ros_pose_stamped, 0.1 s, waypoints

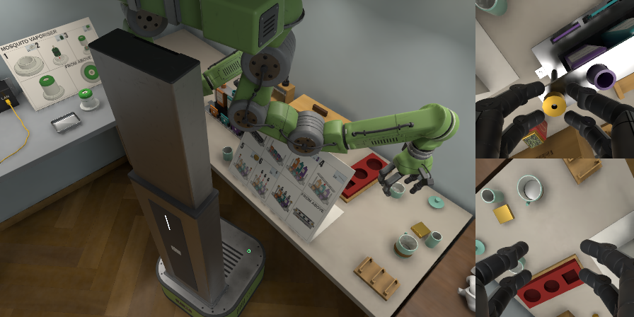R 228 -579 236, 0 0 -100, -65 76 0, 56, tips 18 -36 146, 18 36 147, -18 36 147, -18 -36 146. L 383 8 153, 0 0 -100, 74 68 0, 22, tips 18 19 147, 18 -19 147, -18 -19 147, -18 19 147. Base. Camera -528 -538 1039, 54 38 -75, 57 -82 -1
right_pose: {position: {x: 0.2280, y: -0.5790, z: 0.2362}, orientation: {x: -0.347, y: 0.938, z: 0.001, w: 0.001}}
right_gripper: {position: 0.0561}
right_thumb: {thumb_x: 0.0183, thumb_y: -0.0360, thumb_z: 0.1463}
right_index: {index_x: 0.0184, index_y: 0.0361, index_z: 0.1466}
right_middle: {middle_x: -0.0184, middle_y: 0.0360, middle_z: 0.1465}
right_ring: {ring_x: -0.0184, ring_y: -0.0357, ring_z: 0.1464}
left_pose: {position: {x: 0.3835, y: 0.0081, z: 0.1534}, orientation: {x: -0.402, y: -0.916, z: -0.001, w: 0.000}}
left_gripper: {position: 0.0223}
left_thumb: {thumb_x: 0.0182, thumb_y: 0.0193, thumb_z: 0.1466}
left_index: {index_x: 0.0184, index_y: -0.0190, index_z: 0.1465}
left_middle: {middle_x: -0.0184, middle_y: -0.0192, middle_z: 0.1465}
left_ring: {ring_x: -0.0184, ring_y: 0.0194, ring_z: 0.1466}
base: {forward: 0.0000, left: 0.0000, turn_left: 0.000}

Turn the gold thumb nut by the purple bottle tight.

right_pose: {position: {x: 0.2275, y: -0.5788, z: 0.2364}, orientation: {x: -0.347, y: 0.938, z: 0.001, w: 0.001}}
right_gripper: {position: 0.0560}
right_thumb: {thumb_x: 0.0183, thumb_y: -0.0365, thumb_z: 0.1462}
right_index: {index_x: 0.0184, index_y: 0.0364, index_z: 0.1466}
right_middle: {middle_x: -0.0184, middle_y: 0.0363, middle_z: 0.1466}
right_ring: {ring_x: -0.0184, ring_y: -0.0366, ring_z: 0.1464}
left_pose: {position: {x: 0.3834, y: 0.0072, z: 0.1533}, orientation: {x: -0.178, y: -0.984, z: -0.002, w: 0.001}}
left_gripper: {position: 0.0234}
left_thumb: {thumb_x: 0.0188, thumb_y: 0.0198, thumb_z: 0.1464}
left_index: {index_x: 0.0184, index_y: -0.0196, index_z: 0.1465}
left_middle: {middle_x: -0.0184, middle_y: -0.0197, middle_z: 0.1471}
left_ring: {ring_x: -0.0184, ring_y: 0.0196, ring_z: 0.1465}
base: {forward: -0.0003, left: 0.0000, turn_left: 0.000}
